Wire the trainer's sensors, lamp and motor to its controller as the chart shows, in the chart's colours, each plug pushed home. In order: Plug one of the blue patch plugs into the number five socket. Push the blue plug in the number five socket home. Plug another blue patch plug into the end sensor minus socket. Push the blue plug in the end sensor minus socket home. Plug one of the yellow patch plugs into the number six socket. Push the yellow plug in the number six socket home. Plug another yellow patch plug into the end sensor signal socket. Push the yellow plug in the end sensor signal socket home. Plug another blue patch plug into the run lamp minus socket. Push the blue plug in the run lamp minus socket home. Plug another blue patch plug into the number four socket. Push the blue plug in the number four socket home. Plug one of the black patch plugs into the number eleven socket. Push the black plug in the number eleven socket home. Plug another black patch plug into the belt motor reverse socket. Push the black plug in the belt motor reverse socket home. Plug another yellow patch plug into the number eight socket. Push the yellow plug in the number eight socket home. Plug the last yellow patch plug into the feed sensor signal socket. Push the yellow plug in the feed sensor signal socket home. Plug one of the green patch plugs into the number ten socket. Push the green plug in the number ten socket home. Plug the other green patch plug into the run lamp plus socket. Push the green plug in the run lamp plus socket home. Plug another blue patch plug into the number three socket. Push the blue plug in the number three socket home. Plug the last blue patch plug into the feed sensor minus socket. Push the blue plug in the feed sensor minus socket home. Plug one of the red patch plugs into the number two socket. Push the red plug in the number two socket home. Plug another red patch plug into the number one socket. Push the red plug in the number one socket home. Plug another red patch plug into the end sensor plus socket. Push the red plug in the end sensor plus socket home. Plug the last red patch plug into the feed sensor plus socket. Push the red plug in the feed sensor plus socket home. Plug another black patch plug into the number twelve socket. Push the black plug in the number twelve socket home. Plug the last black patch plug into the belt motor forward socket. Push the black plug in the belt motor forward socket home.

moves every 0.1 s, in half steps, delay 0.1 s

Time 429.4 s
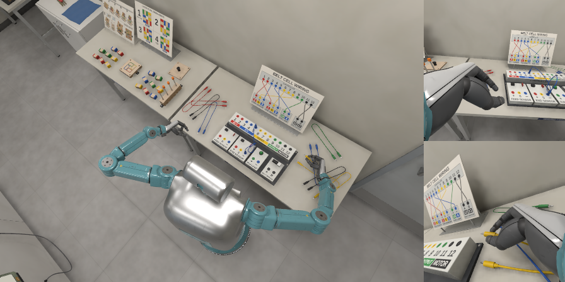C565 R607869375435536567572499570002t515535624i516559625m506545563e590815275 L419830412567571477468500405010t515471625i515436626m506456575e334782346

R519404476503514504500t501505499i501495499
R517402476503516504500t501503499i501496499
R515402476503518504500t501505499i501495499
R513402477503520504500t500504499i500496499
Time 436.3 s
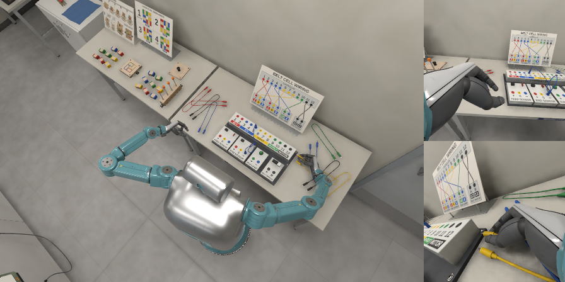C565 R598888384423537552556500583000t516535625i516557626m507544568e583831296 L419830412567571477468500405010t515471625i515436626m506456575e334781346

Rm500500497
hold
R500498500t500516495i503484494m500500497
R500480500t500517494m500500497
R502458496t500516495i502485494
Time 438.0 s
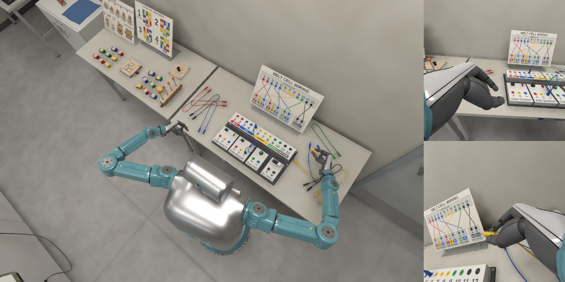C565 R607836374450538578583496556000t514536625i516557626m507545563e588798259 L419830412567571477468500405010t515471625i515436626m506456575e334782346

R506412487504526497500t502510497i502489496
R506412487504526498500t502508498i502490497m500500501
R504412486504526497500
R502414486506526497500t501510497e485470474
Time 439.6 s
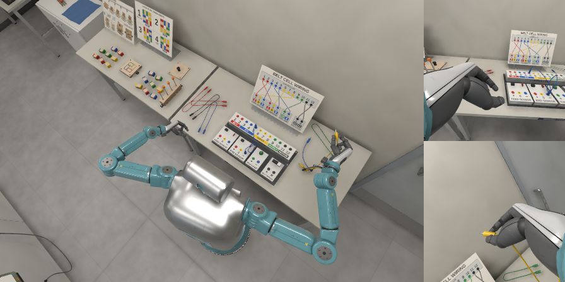C565 R611763364494520598599493507000t514536625i516557626m507545563e583786248 L419830412567571477468500405010t515471625i515436626m506456575e334782346

R499414488509500505500
R501412488509500505500
R501412490509502505500
R501416492507504505500
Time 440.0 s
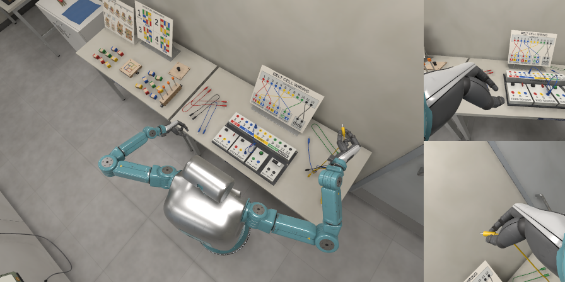C565 R611742361494512599600497506000t514536625i517557626m507545563e591795267 L419830412567571477468500405010t515471625i515436626m506456575e334781346

R499424494505504505500
R498434496504504502500
R498448496504504500500
R500464498502504500500
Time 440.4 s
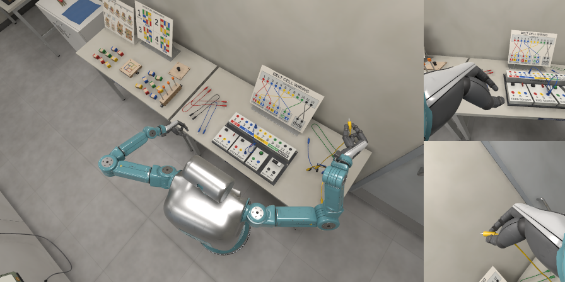C565 R611728359496509599600499504000t514536625i517557626m507545563e592792283 L419830412567571477468500405010t515471625i515436626m506456575e334781346

hold
R500496500
hold
hold
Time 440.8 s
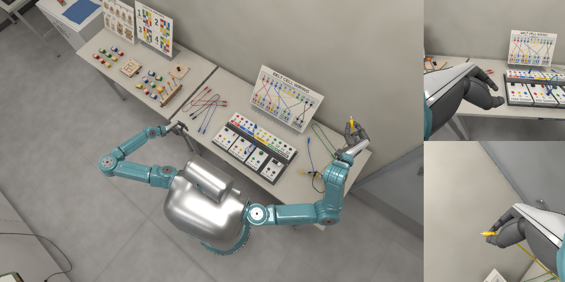C565 R611726359497509600600499503000t514536625i517557626m507545563e592791285 L419830412567571477468500405010t515471625i515436626m506456575e334781346

Rt504516495
hold
hold
hold
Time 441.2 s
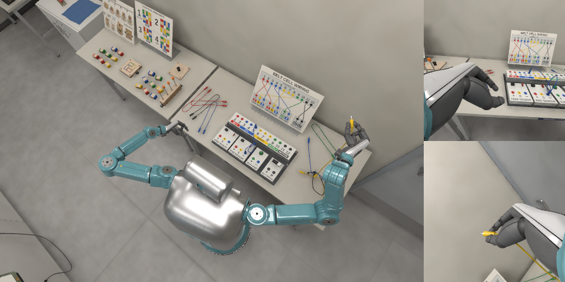C565 R611726359497509600600499503000t515536625i517557626m507545563e592791285 L419830412567571477468500405010t515471625i515436626m506456575e334782346

hold
hold
hold
hold
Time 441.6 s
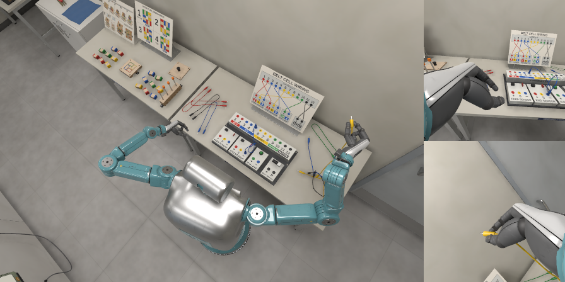C565 R611726359497509600600499503000t515536625i517557626m507545563e592791285 L419830412567571477468500405010t515471625i515436626m506456575e334782346

hold
hold
hold
hold
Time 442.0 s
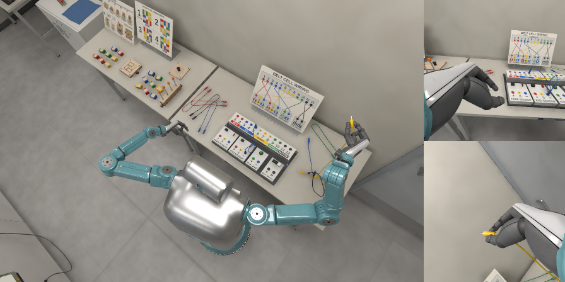C565 R611726359497509600600499503000t515536625i517557626m507545563e592791285 L419830412567571477468500405010t515471625i515436626m506456575e334782346

hold
hold
hold
hold
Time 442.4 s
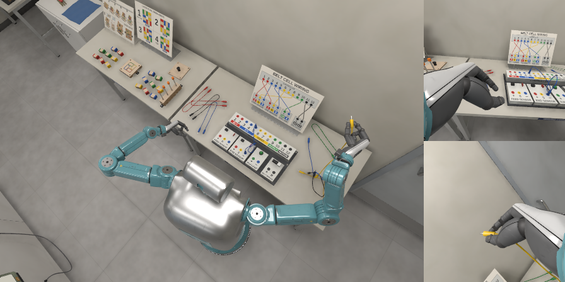C565 R611726359497509600600499503000t515536625i517557626m507545563e592791285 L419830412567571477468500405010t515471625i515436626m506456575e334782346

hold
hold
hold
hold
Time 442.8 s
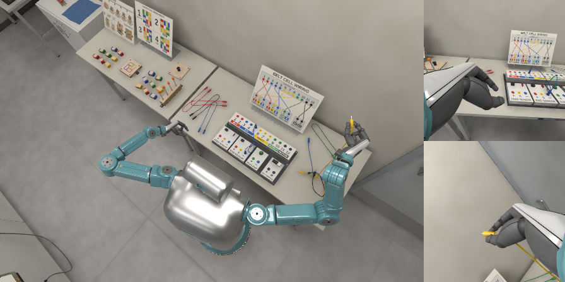C565 R611726359497509600600499503000t515536625i517557626m507545563e592791285 L419830412567571477468500405010t515471625i515436626m506456575e334782346

hold
hold
hold
hold
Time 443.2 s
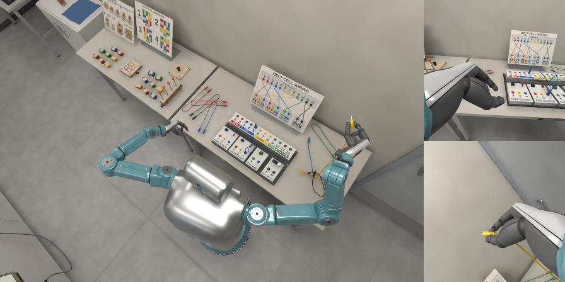C565 R611726359497509600600499503000t515536625i517557626m507545563e592791285 L419830412567571477468500405010t515471625i515436626m506456575e334782346

hold
R525502511500508500500
R550506522500516500500
R567508530500522500500
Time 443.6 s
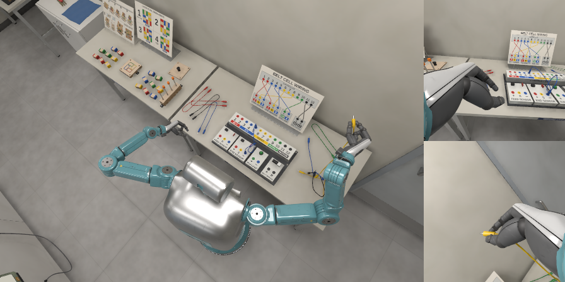C565 R614726361501509600600499499000t515536625i517557626m507545563e592791286 L419830412567571477468500405010t515471625i515436626m506456575e334782346

R573508533500524500500t503514496i502485495
R573506533500524500500t503516495i502484494e497496528
R573506531500522500500
R569506528502522500500i503483493
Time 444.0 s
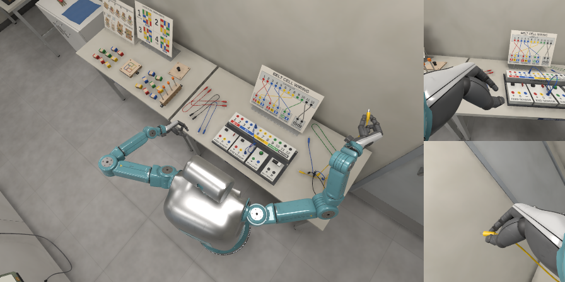C565 R632728368519510598598500481000t515536625i516557626m507545563e592789294 L419830412567571477468500405010t515471625i515436626m506456575e334781346

R561508527502520500500
R548506522500514500500
R535504514500508500500
R517502508t502515495i501485494
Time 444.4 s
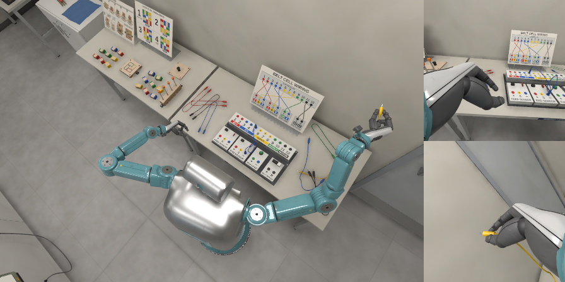C565 R642729373528510596596500472000t516536625i518557626m507545563e591789299 L419831412567571477468500405010t515471625i515436626m506456575e334781346

R506500503t502510497i500490497
R500500500500502498500t502509497i500491497
Rm500500501
Rt502508498
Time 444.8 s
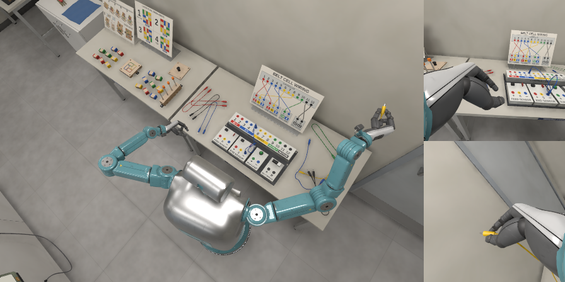C565 R643730373530509595595499470000t516536625i516557626m507545563e590788300 L419830412567571477468500405010t515471625i515436626m506456575e334781346

hold
hold
hold
hold
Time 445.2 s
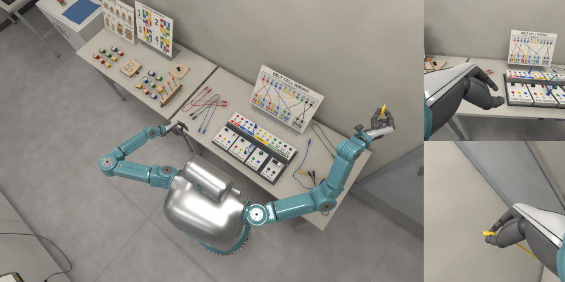C565 R644730373530509595595499470001t516535625i516557626m507545564e590788300 L419830412567571477468500405010t515471625i515436626m506456575e334781346

hold
hold
hold
hold
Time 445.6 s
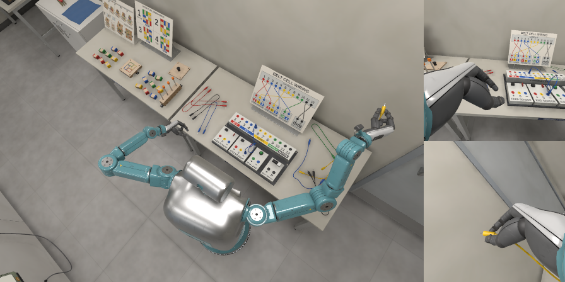C565 R644730373530509595595499470001t516535625i516557626m507545564e590788300 L419830412567571477468500405010t515471625i515436626m506456575e334781346

Rt501510497i501491497m500500501
hold
hold
hold
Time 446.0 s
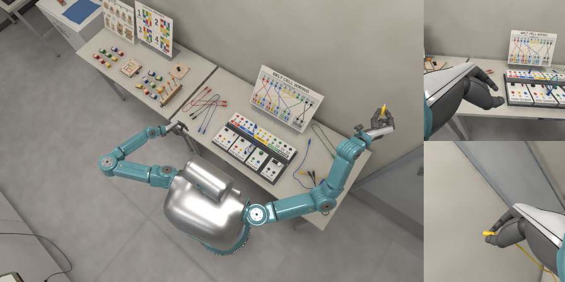C565 R644730373530509595595499470001t516535625i516557626m507545564e590788300 L419830412567571477468500405010t515471625i515436626m506456575e334781346

hold
hold
hold
hold
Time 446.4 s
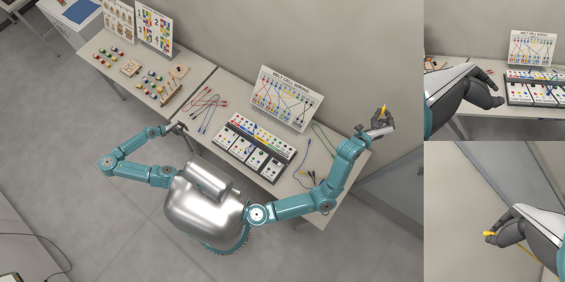C565 R644730373530509595595499470001t516535625i516557626m507545564e590788300 L419830412567571477468500405010t515471625i515436626m506456575e334781346

Rt500509498
hold
hold
hold
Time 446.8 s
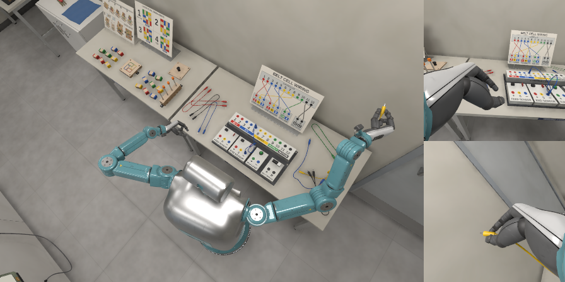C565 R644730373530509595595499470001t515535625i516557626m507545564e590788300 L419830412567571477468500405010t515471625i515436626m506456575e334781346

hold
hold
hold
hold
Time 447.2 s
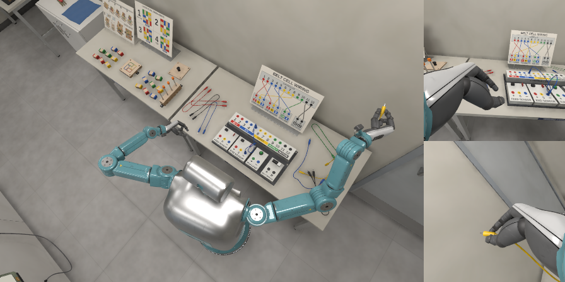C565 R644730373530509595595499470001t515535625i516557626m507545564e590788300 L419830412567571477468500405010t515471625i515436626m506456575e334781346

hold
hold
hold
hold
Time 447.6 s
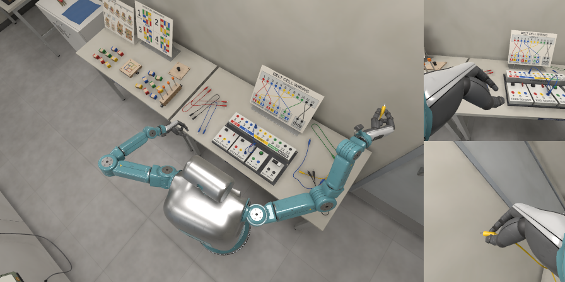C565 R644730373530509595595499470001t515535625i516557626m507545564e590788300 L419830412567571477468500405010t515471625i515436626m506456575e334781346

hold
hold
hold
hold
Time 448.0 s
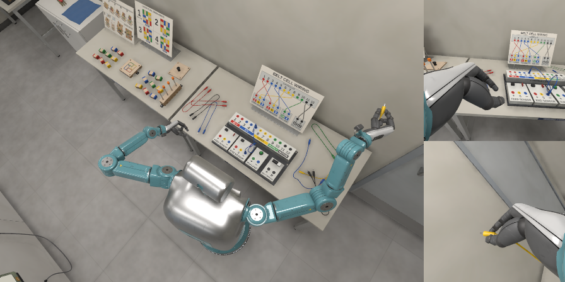C565 R644730373530509595595499470001t515535625i516557626m507545564e590788300 L419830412567571477468500405010t515471625i515436626m506456575e334781346

hold
hold
hold
R466508480492484499500
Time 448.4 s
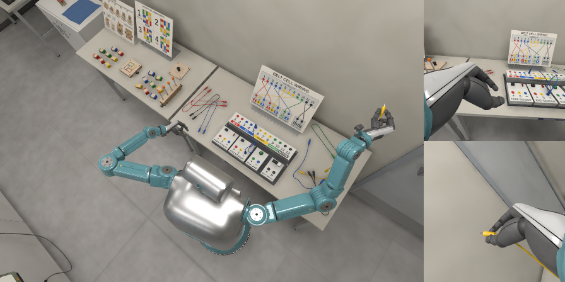C565 R644730373530509595595499470001t515535625i516557626m507545564e590788300 L419830412567571477468500405010t515471625i515436626m506456575e334781346

R430518459486470498500
R414522445482464498500t501510497i502490497
R414524445480462498500t501511496i502488496m500500499e506508418
R413524449478460497500t501513496i502487496
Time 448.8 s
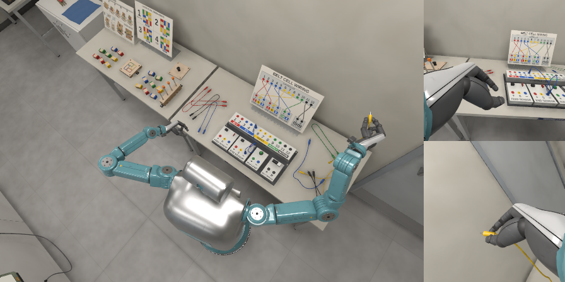C565 R627734364508519598600495493000t515536625i516557626m507545564e592792286 L419830412567571477468500405010t515471625i515436626m506456575e334781346

R413524449478460497500t502514495i502485495
R411522449480460498500t502515495i502484494
R411524449480462498500t502517494i503483493m500500499
R413524451480462496500
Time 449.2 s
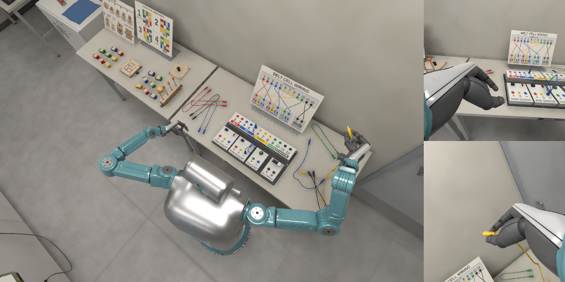C565 R608740353482533593598494521000t514536625i516557626m507545563e592792272 L419830412567571477468500405010t515471625i515436626m506456575e334782346

R413524451480460496500
R413524451480460498500
R411524451478460497500e487492458
R411524451480462498500e488490464
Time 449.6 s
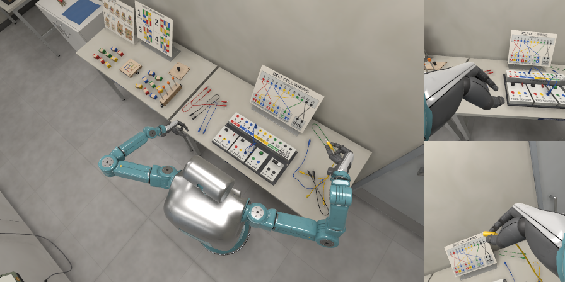C565 R591744344463544582590495544000t514536625i516557626m507545563e590792264 L419830412567571477468500405010t515471625i515436626m506456575e334782346

R417526456482464498500e485492460
R445538473486476498500e463484419
R477550493494488499500e444478395
R496556502
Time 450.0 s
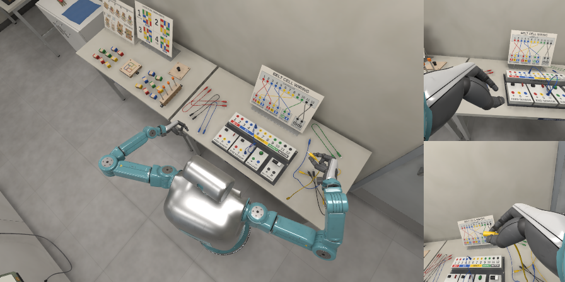C565 R577752336449553567579499561000t514536625i516557626m507545563e585789252 L420830412567571477468500405010t515471625i515436626m506456575e334782346

R494570513
R488586533t503516495i502484494
R478592552t503512496i502487496
R470594565t503514495i502486495
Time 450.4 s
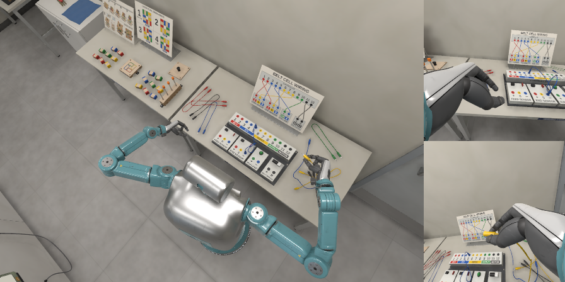C565 R575767341448553567579500562000t514536625i516557626m507545563e575788236 L419830412567571477468500405010t515471625i515436626m506456575e334781346

R470580565498498496500t503515495i503484494
R475558553497492490500t503516494i503483493
R477552554494484483500t503515495i503484494
R476558566493478477500t502511497i502488496
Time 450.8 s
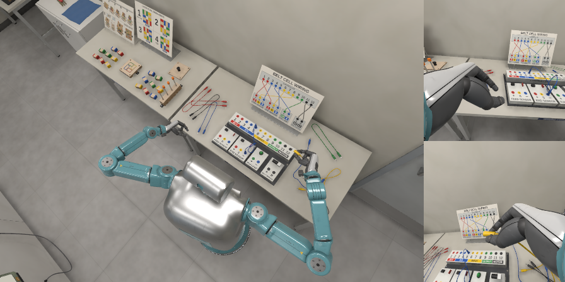C565 R568784355447558562574496567000t515536625i516557626m507545563e579787241 L419830412567571477468500405010t515471625i515436626m506456575e334781346

R472568579491472473500t501508498i501491498
R471574589490468469500t502509498i501491497m500500501
R471576591488466464500t502511497i502489496
R471576593487466460500t502513496i502488495
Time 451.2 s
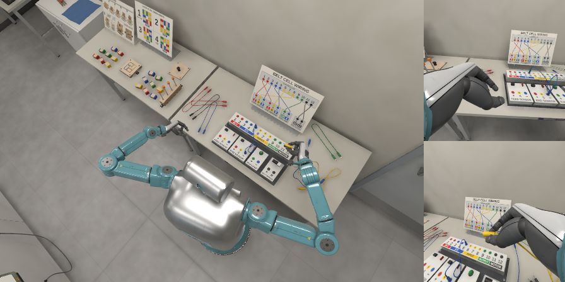C565 R562800372450574546555486582001t515535625i516557626m507545563e590795263 L419830412567571477468500405010t515471625i515436626m506456575e334781346

R467576593483470458500t502514495i502486495
R463578594481474455500t502516495i502485495m500500499e509538640
R459576592479478453500t502517494i503483494
R457572590480480449500
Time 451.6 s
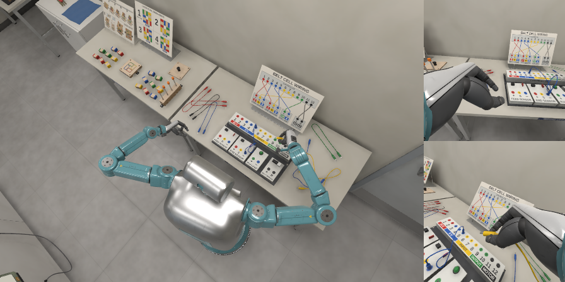C565 R555817391469592526532485594000t515536625i516557626m507545563e592804294 L419831412567571477468500405010t515471625i515436626m506456575e334782346

R453572589480482449500
R451572587478486449500
R449574587478490447500
R449576587478492447500
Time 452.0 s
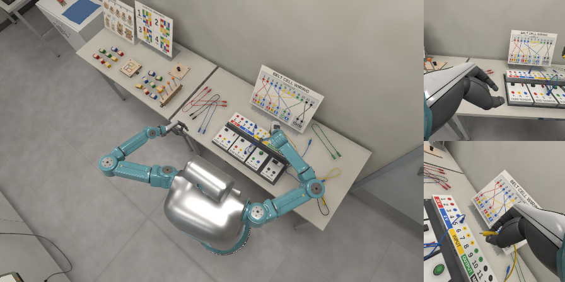C565 R546833409503600508516491598000t515536625i517557626m507545563e581806322 L419830412567571477468500405010t515471625i515436626m506456575e334782346

R452582583478492449500
R456590579480494451500
R466590566483496458500e408510580
R476586551488496466500e421514557
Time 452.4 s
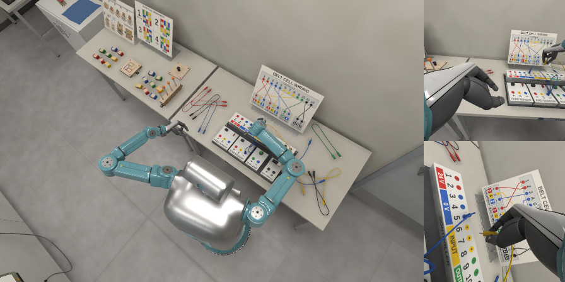C565 R537851424537593494509502600000t515536625i517557626m507545563e562808344 L419830412567571477468500405010t515471625i515436626m506456575e334782346

R486572535493494475500
R491560521494494481500
R497536512497496490500
R500516504t502513496i501486495
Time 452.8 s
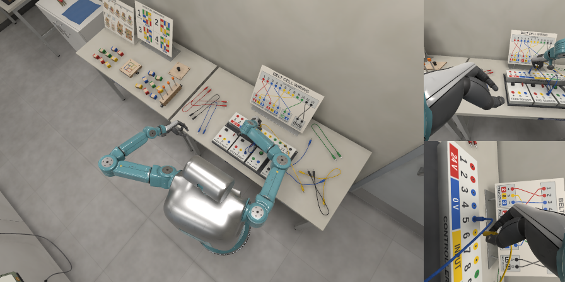C565 R535863429550586492506506600000t515536625i517557626m507545563e552811349 L419830412567571477468500405010t515471625i515436626m506456575e334782346

Rt502509498i501490497
R502500500502500500500t502508498i501491497m500500501
R500500500
hold
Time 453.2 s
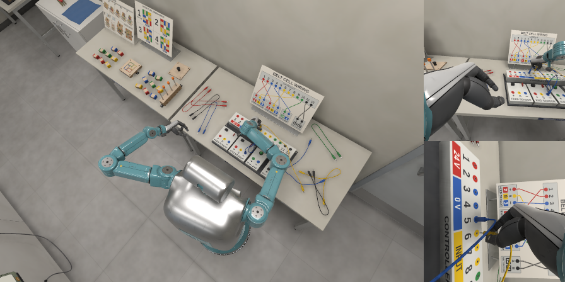C565 R535864430550586492506505600001t516535625i516557626m507545563e551812349 L419830412567571477468500405010t515471625i515436626m506456575e334782346

hold
hold
hold
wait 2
R504504500501504494500
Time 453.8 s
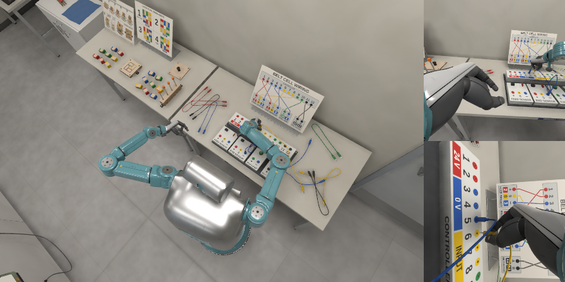C565 R535864429550586492506505600001t516535625i516557626m507545564e552812349 L419830412567571477468500405010t515471625i515436626m506456575e334782346

R508510501503508488500
R504512500503508490500
R502508500500504496500
R500508500t500509497m500500501
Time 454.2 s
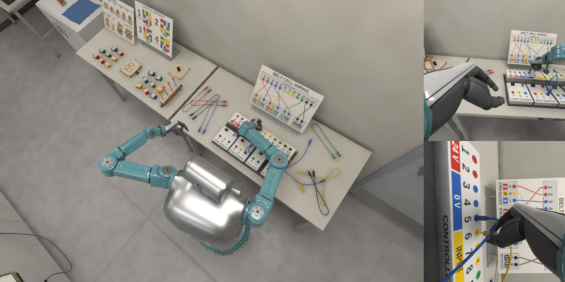C565 R536865430555583491511503599001t516535625i516557626m507545564e550813350 L419830412567571477468500405010t515471625i515436626m506456575e334782346

R500510500
R498512500
R500510500
R500506500
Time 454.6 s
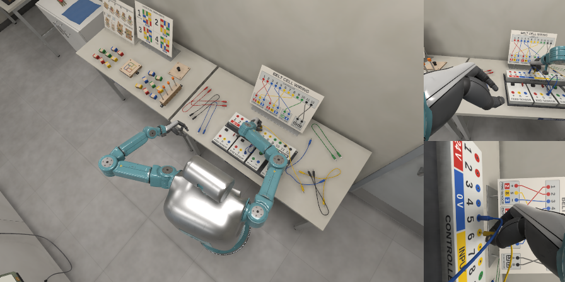C565 R536868430555583491511504599001t515535625i516557626m507545564e549814350 L419830412567571477468500405010t515471625i515436626m506456575e334782346

hold
hold
R500504498
R500506498
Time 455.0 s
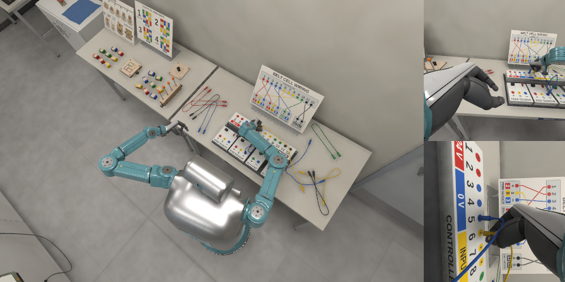C565 R536868430555583491511503599001t515535625i516557626m507545564e549815350 L419830412567571477468500405010t515471625i515436626m506456575e334782346

R500508498
R500508498t501510497i502489496
R498510498t501512497i502488496m500500499
Rt501513496i502486495
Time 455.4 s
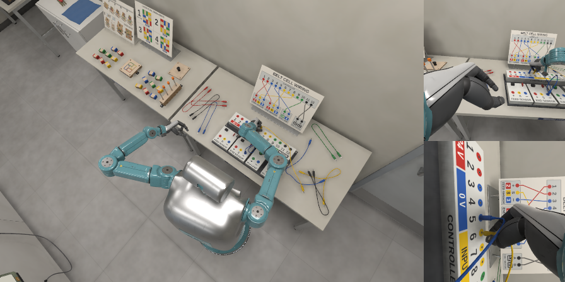C565 R537869429555583492511503599000t515536625i516557626m507545564e549815350 L419830412567571477468500405010t515471625i515436626m506456575e334782346

R500508500t502515495i503485495
Rt502516495i503484494
R500508498t502516494i503483493m500500499
hold
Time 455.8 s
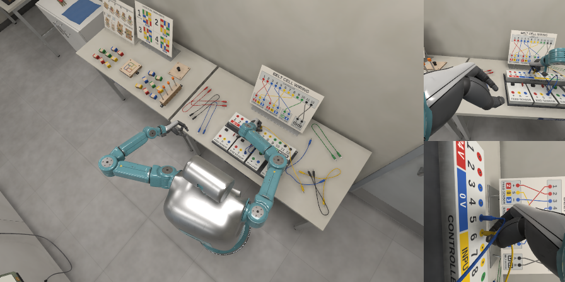C565 R537869430555583492511503599000t514536625i516557626m507545564e549815350 L419830412567571477468500405010t515471625i515436626m506456575e334782346

Ri503483494
hold
hold
hold
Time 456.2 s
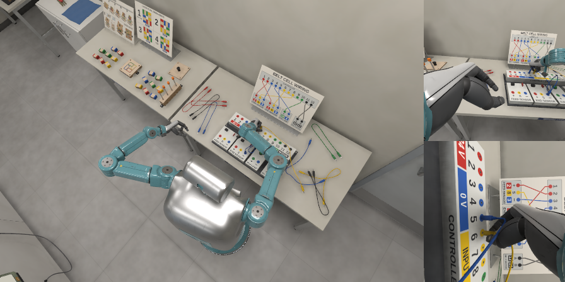C565 R537869429555583492511503599000t515537624i517558626m507545563e549815350 L419830412567571477468500405010t515471625i515436626m506456575e334782346

Rt502514495i502483493
Rt501508497i500490496m499499504
Rt501499499i499500498m499500507
Rt500495500i498505499m499499510
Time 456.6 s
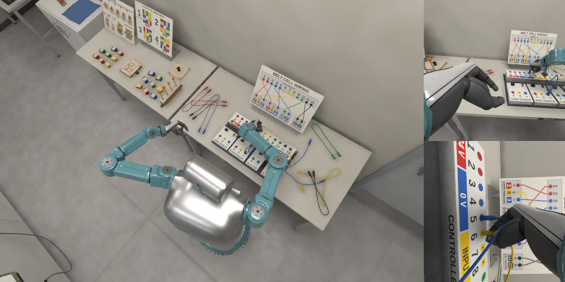C565 R537870429555583491511503599000t515536624i516558626m506544566e549815350 L419830412567571477468500405010t515471625i515436626m506456575e334782346

Rt500495500m500500507
Ri499504500m500499504
R498496502499502494500i499501500m500500502
R496486503496512481500
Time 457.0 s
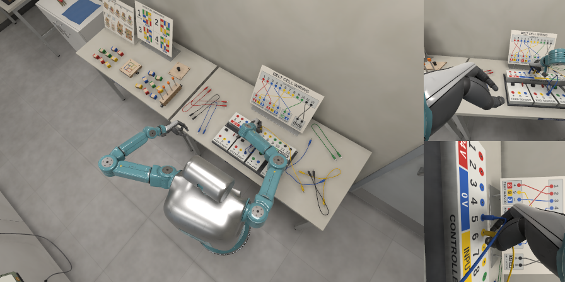C565 R536870429556583491511504599007t515531624i515563625m506543574e548815350 L420830412567571477468500405010t515471625i515436626m506456575e334782346

R493478505496520469500i500500501
R493476505496522465500
R493482505494522463500
R495494505492522463500i500499499
